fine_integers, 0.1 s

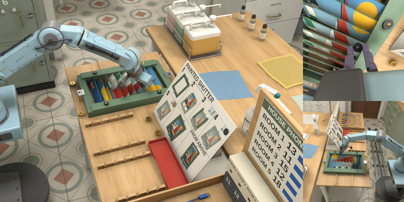R 752 -104 928, 32 21 -92, 55 -84 0, 20. Base. Camera 329 -1312 1968, 28 69 -67, 93 -36 2
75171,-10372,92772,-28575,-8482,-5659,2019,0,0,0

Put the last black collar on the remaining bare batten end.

77149,-5169,92768,-28556,-8328,-5754,0,1,2,2
